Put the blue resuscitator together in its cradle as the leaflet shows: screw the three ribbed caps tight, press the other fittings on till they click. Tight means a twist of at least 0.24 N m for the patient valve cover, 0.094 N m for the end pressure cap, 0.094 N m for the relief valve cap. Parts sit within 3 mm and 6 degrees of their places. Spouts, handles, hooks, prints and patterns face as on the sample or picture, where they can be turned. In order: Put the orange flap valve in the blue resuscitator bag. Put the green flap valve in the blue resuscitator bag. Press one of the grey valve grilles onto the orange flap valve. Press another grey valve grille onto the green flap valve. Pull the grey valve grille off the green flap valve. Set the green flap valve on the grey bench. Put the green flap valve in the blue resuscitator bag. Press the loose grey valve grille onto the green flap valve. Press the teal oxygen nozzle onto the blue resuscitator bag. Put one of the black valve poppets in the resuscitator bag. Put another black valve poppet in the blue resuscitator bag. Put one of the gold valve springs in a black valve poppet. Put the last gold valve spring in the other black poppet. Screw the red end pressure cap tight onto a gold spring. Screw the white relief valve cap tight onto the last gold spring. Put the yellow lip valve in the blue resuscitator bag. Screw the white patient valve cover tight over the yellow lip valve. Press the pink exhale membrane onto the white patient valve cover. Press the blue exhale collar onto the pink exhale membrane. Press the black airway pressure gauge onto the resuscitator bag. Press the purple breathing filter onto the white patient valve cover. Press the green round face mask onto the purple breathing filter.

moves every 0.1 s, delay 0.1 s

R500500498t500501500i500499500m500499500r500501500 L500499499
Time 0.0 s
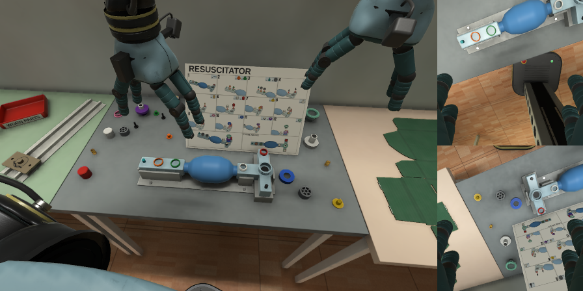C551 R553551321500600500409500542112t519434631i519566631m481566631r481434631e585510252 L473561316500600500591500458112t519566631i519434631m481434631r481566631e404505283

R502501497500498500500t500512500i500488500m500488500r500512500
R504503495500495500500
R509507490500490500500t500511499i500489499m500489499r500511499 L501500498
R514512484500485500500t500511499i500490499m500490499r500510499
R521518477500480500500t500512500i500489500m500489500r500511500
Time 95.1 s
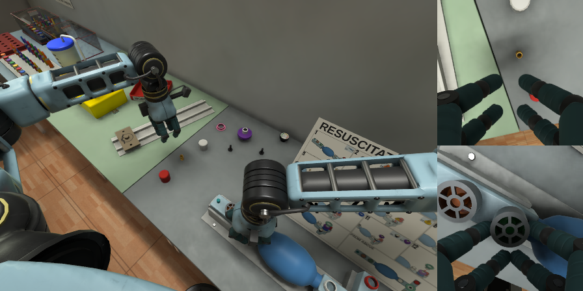C551 R516626286500600502599500483031t518477629i519523628m481507631r481493631e587547267 L461613352500600499556499417015t519516631i519485631m481484631r481516631e401559305

R501497499t500487502i500514502m500521500r500479500
R501491498t500486502i500516502r500481500
R501486498t500493501i500514502m500511500
R500481498t500503500i500500501m500505500
R500481498i500495500m500496500r500505500
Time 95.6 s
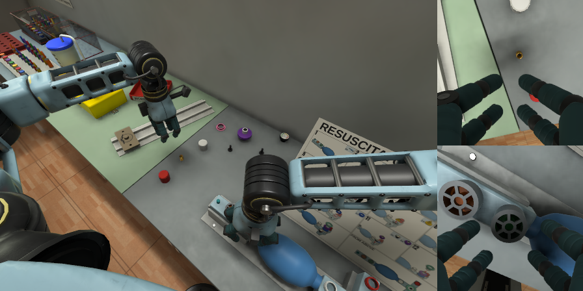C551 R516623285500600500599500483062t518462631i519540631m481528631r481472631e587546266 L461613352500600499556499417015t519516631i519485631m481484631r481516631e400558305

R500487499t500505500i500495500r500505500
Rt500505500i500495500r500505500
Rt500505500i500495500m500496500r500505500
Rt500505500i500495500m500496500r500505500
Rt500505500i500495500m500496500r500505500
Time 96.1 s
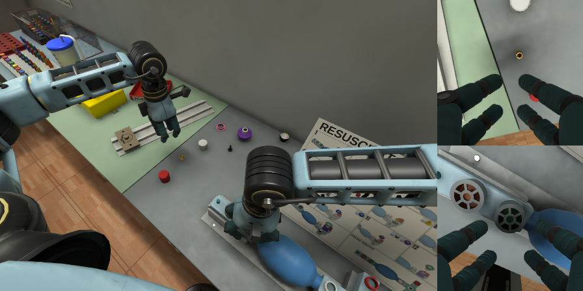C551 R516619285500600500599500483045t518471631i519532631m481522631r481478631e588544266 L461613352500600499556499417015t519516631i519485631m481484631r481516631e400558305

Rt500505500i500495500m500496500r500505500
Rt500504500i500495500m500496500r500505500
Rt500504500i500494500m500496500r500505500
Rt500504500i500494500m500496500r500505500
Rt500504500i500494500m500496500r500505500
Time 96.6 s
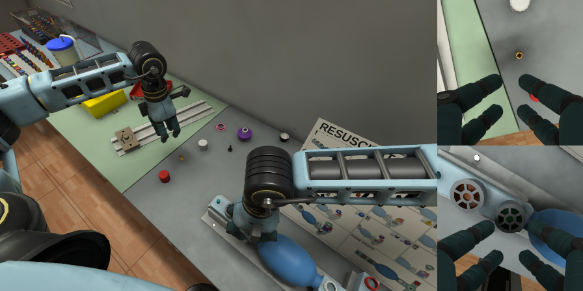C551 R516619285500600500599500483031t518478631i519525631m481517631r481485631e588544266 L461613352500600499556499417015t519516631i519485631m481484631r481516631e400558305

Rt500504500i500494500m500496500r500505500
Rt500504500i500494500m500496500r500505500
R501500499t500504500i500494500m500496500r500505500
Rt500504500i500494500m500496500r500505500
Rt500504500i500494500m500496500r500504500
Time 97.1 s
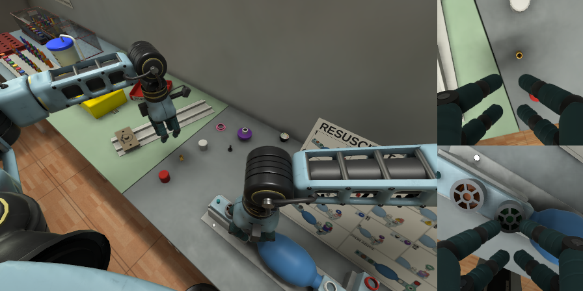C551 R516619285500600500599500483016t518484631i519516631m481511631r481492631e588544266 L461613352500600499556499417015t519516631i519485631m481484631r481516631e400558305

R500501499t500504500i500494500m500496500r500503500
R500503498t500504500i500494500m500496500
R500505498t500504500i500494500m500495500
R501506498t500504501i500494500
R501507499t500504500
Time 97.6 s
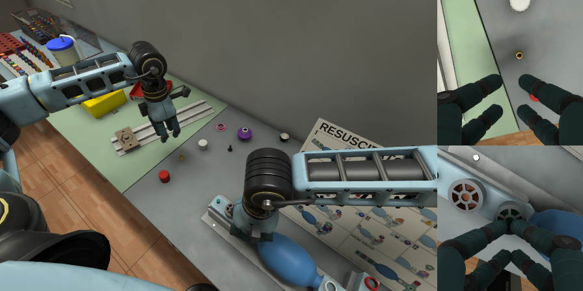C551 R516621285500600500599500483002t518490631i519508631m481507632r481494632e588544266 L461613352500600499556499417015t519516631i519485631m481484631r481516631e400558305

R501508499t500505500
R500510499t500509495i500486493m500484492r500516492
R500512499t500521488i500469479m500467478r500532478
R500514499t500526483i500462470m500461469r500540468
Rt500521487i500467477m500466474r500535474
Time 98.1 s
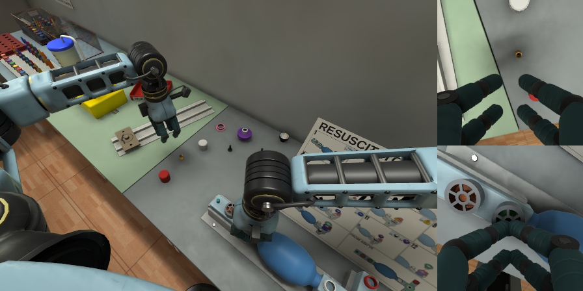C551 R516621286500600501599500483000t518495630i519504630m481505631r481495631e587545267 L461613352500600499556499417015t519516631i519485631m481484631r481516631e400559306

R499513500498500501500t500517491i500472483m500471480r500530480
Rt500513494i500478488m500476485r500525485
Rt501509496i500483493m500482490r500519490
Rt501505499i500489497m500488494r500513494
R499511500t500503499i500492498m500490495r500511495
R499505500r500510495
R499499500
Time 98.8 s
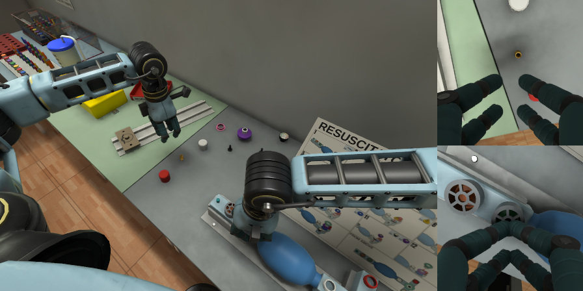C551 R516621286500600502598500482000t518495629i519505629m481506632r481495632e587545267 L461613352500600499556500417015t519516631i519485631m481484631r481516631e400559306

R499498500t500504499i500490497m500488495r500511494
Rt500506498i500489496m500487494r500513494
Rt500505498i500491496m500489495r500511495
Rt500506497i500490495m500488494r500512494
Rt500507497i500488494m500486493r500513493
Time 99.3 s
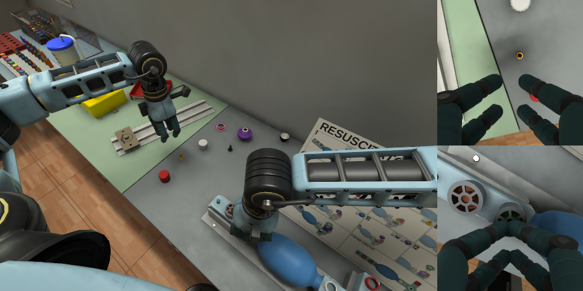C551 R516621285499600500598501483000t518493630i519505631m481506632r481494632e588545266 L461613352500600499556499417015t519516631i519485631m481484631r481516631e400558305

R502499498t500508497i500487494m500485493r500515493
R505494499t500508496i500486493m500484492r500516492
R510487500500499500500t500509496i500485493m500483491r500517491
R522476503500497500500t500504498i500493497m500491496r500509496
R535467506500494500500t500501499i500496498m500495497r500505497
R545460510500492500500t500498500i500500499m500499498r500501498
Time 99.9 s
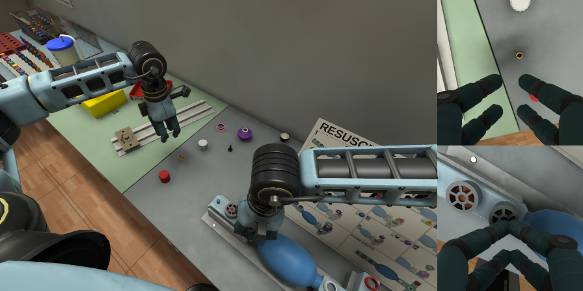C551 R519617286499600500599501484000t518493630i519505631m481506631r481494632e591543264 L461613352500600499556499417015t519516631i519485631m481484631r481516631e400558305

R549457512500490500500t500493500i500508500m500507499r500493499
R551456513500489499500t500490501i500512501m500511500r500489500
R552456513500489499500i500511500m500511500r500489500
R553457513500490499500i500507500m500507500r500493500
R555458512500490499500t500499500m500503500r500497500e521488468
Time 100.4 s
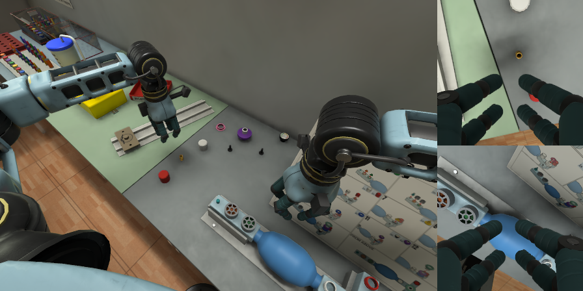C551 R539599291499600500600501498015t518483631i519514631m481515631r481485631e604536251 L460613352500600499556499417015t519516631i519485631m481484631r481516631e400558305

R557461511500490499500
R559463509500489499500
R561466507500489499500t500501500i500499500m500499500r500501500
R563469505500489499500
R565473504500489499500
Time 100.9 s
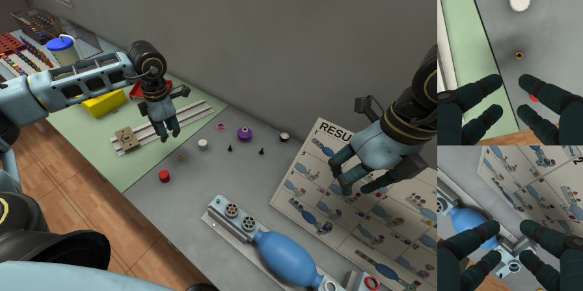C551 R563583296499600500599501513019t518483631i519517631m481518631r481482631e613533238 L460613352500600499556499417015t519516631i519485631m481484631r481516631e400558305

R566476502500490499500
R567480501500490499500
R568483499500490499500e507501481
R569488497500489499500e506501483
R570492496500489499500e505502485
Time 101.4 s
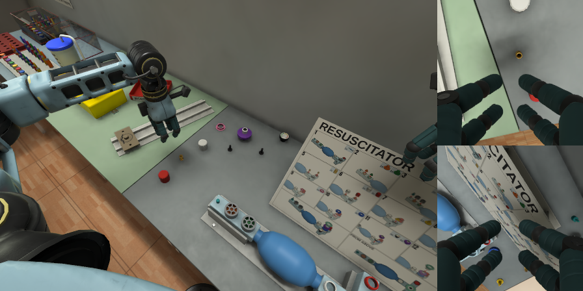C551 R590573297499600500596501528017t518483631i519517631m481517631r481483631e618534227 L460613352500600499556499417015t519516631i519485631m481484631r481516631e400558305

R570497494500489499500e505506488
R570502493500490499500e504506491
R568510492500490499500e504508492
R566517491500490499500e503508494
R563527489500492498500
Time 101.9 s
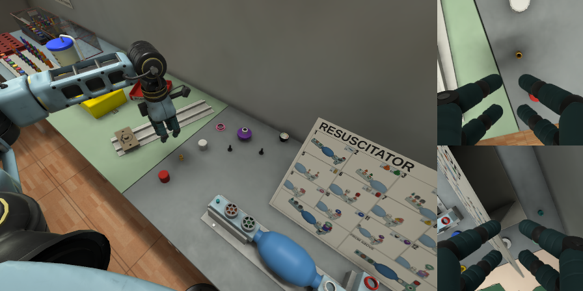C551 R619572296498600500591502542017t518483631i519517631m481517631r481483631e620536221 L460613352500600499556499417015t519516631i519485631m481484631r481516631e400558305

R557536488500494498500
R548546487
R539554488
R527561489500499499500
R519566491
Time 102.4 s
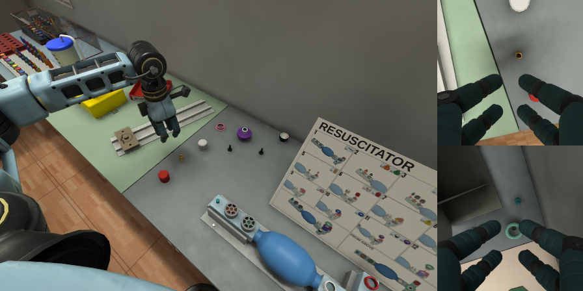C551 R642587291499600500587501550017t518483631i519517631m481517631r481483631e621542218 L460612352500600499556499417015t519516631i519485631m481484631r481516631e400558305

R511569493
R507569494
R504565496
R502560497e499516507
R501547499
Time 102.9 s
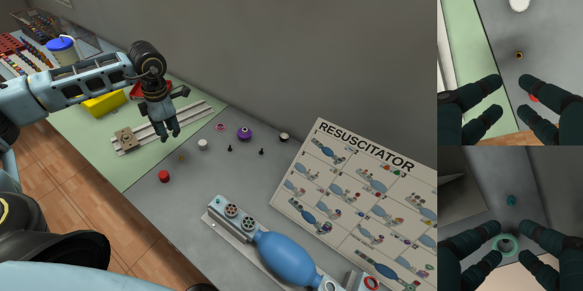C551 R648615289499600499587501550017t518483631i519517631m481517631r481483631e622551217 L460613352500600499556499417015t519516631i519485631m481484631r481516631e400558305

R500532499
R500516500
hold
hold
hold
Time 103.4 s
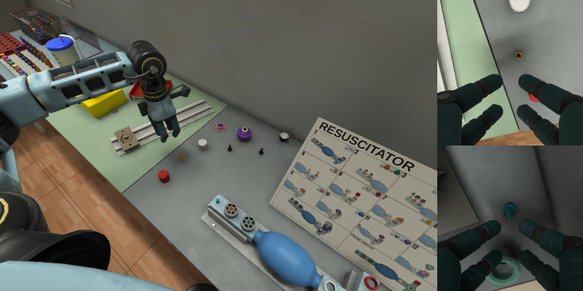C551 R649629289499600499586501550017t518483631i519517631m481517631r481483631e622554220 L460612352500600499556499417015t519516631i519485631m481484631r481516631e400558305

hold
hold
R499499499
hold
hold
R499499500
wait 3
R499504499
R498510499
R498517499
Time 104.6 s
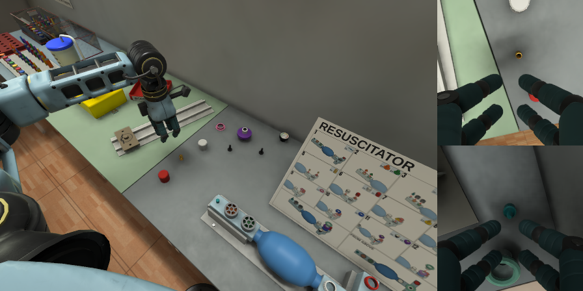C551 R648630289500600500586501550017t518483631i519517631m481517631r481483631e622555220 L460612352500600499556499417015t519516631i519485631m481484631r481516631e400558305

R499521500
R499519500
R499515500t500505500i500496500m500496500r500505500
R499508499
Rt500506500i500496500m500496500r500505500
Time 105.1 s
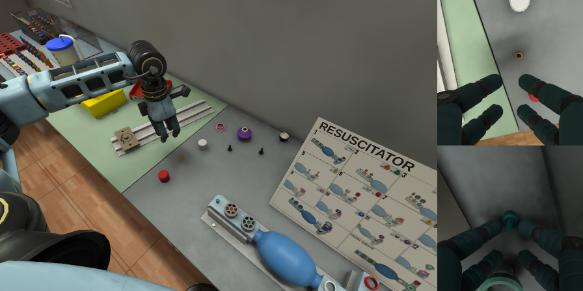C551 R648637289499600499586501550013t518486631i519515631m481515631r481485631e621557222 L460612352500600499556499417015t519516631i519485631m481484631r481516631e400558305

Rt500506500i500496500m500496500r500505500
Rt500505500i500496500m500496500r500505500
Rt500506500i500496500m500496500r500505500
Rt500500499i500501500m500496500r500505500
Rm500496500r500504500
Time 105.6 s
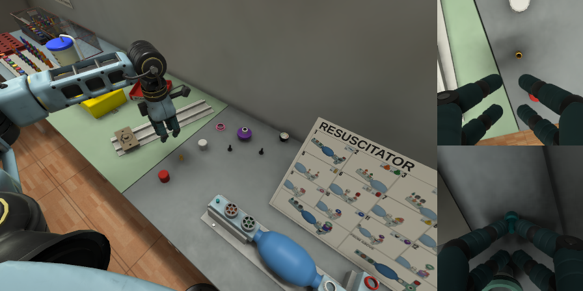C551 R648638289500600500586501550004t518492632i519512632m481509631r481493631e621558222 L460612352500600499556499417015t519516631i519485631m481484631r481516631e400558305

R500500499i500500499m500495500
Rt500505499i500493498m500496498r500504498
R499498499t500510497i500486495m500489495r500512494
R499492499t500514494i500480491m500483490r500518489
R497482500t501514493i500480490m500483490r500518489
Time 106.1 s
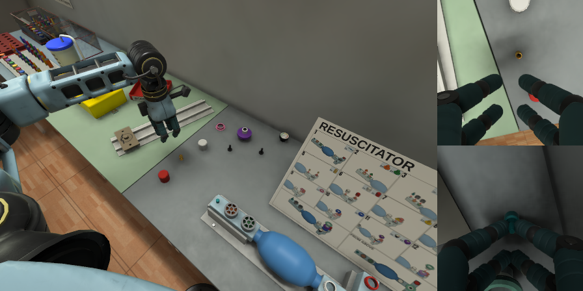C551 R648638289500600500586501550002t518493631i519511631m481507631r481495631e621558222 L460612352500600499556499417015t519516631i519485631m481484631r481516631e400558305

R491467503i500480490
R483453507t500509496i500485494m500489494r500512494
R477444512t500507497i500487495m500491496r500510496
R474439516t500509496i500485493m500488494r500512494
R472438519t500510495i500483492m500486493r500514493
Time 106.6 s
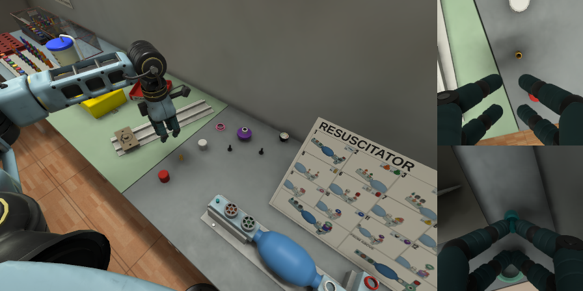C551 R643621292500600500586500550002t519494631i519511631m481507630r481495631e622553219 L460612352500600499556499417015t519516631i519485631m481484631r481516631e400558305

R471439522t500511495i500481491m500485492r500516491e496479517
R469441523t500513494i500479490m500483491r500517490e494478520
R467442524e492477523
R465444522i500480490
R462445521
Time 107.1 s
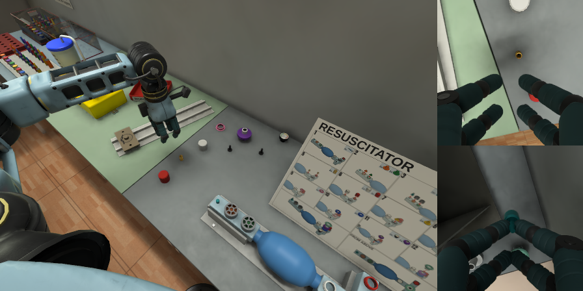C551 R630596302500600500587500550001t519494631i519511631m481507630r481496630e620545224 L460613352500600499556499417015t519516631i519485631m481484631r481516631e400558305

R457448519
R452452516
R447457511
R442464506
R438472501500503501500
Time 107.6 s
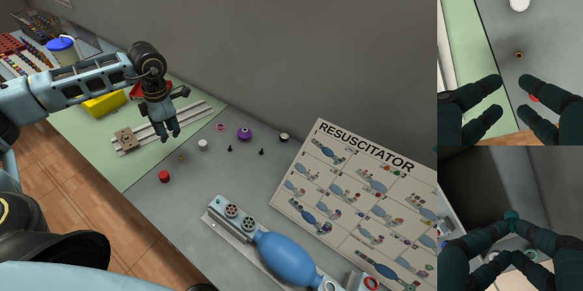C551 R611575309500600500587500550001t519494631i519511631m481507630r481496630e616536233 L460613352500600499556499417015t519516631i519485631m481484631r481516631e400558305

R434480496500506501500e490486512
R432489492500509501500
R431496490500511501500
R432504488500513501500
R432509488500513501500
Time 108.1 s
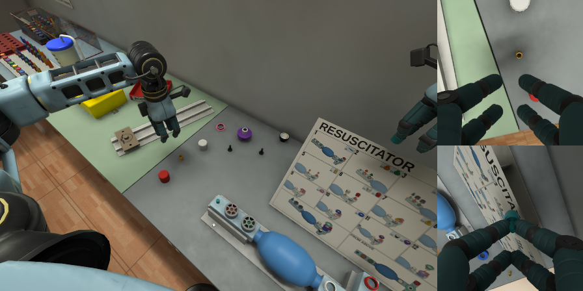C551 R582569307500600500591500541001t519494631i519511631m481507630r481496630e612531238 L460613352500600499556499417015t519516631i519485631m481484631r481516631e400558305

R433514488500514501500
R433518488499513501500e484495521
R433522489499514501500
R434525491500514501500
R436528493500514502500
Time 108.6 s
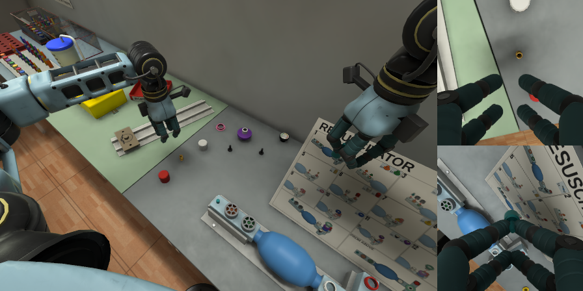C551 R554576303501600499598499522001t519494631i519511631m481507630r481496630e606528246 L460613352500600499556499417015t519516631i519485631m481484631r481516631e400558305

R437530495500513502500
R439533496500513502500
R439536497501514501500
R441539498501514501500e461508530
R442541498501514501500
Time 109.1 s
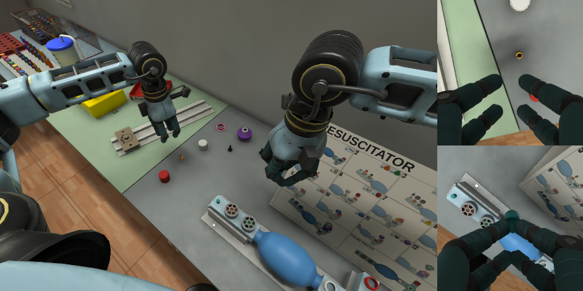C551 R528589301501600499600499502001t519494631i519511631m481507630r481496630e593530259 L461613352500600499556499417015t519516631i519485631m481484631r481516631e400558305

R445543498500513501500
R446545496500513501500t500512494i501480490
R450544494501513501500i501480490
R455542493501513502500i501480490
R466533493501511502500i501480490
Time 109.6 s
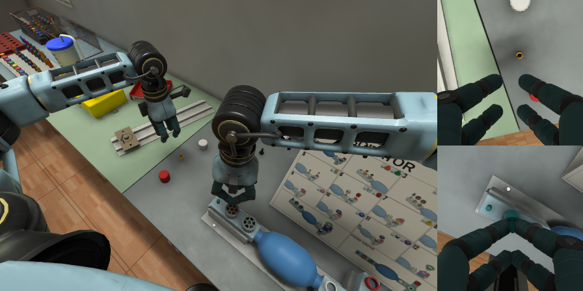C551 R505607300501600499599499483001t519494631i519511631m481507630r481496630e575535270 L461613352500600499556499417015t519516631i519485631m481484631r481516631e400558305

R477523494501508501500i502480490
R488512496i502480490
R495505498501502501500t500510495i502483491m500486492r500514492
Rt500507497i502488495m500491496r500509496
Rt500505498i502490496m500493497r500507497
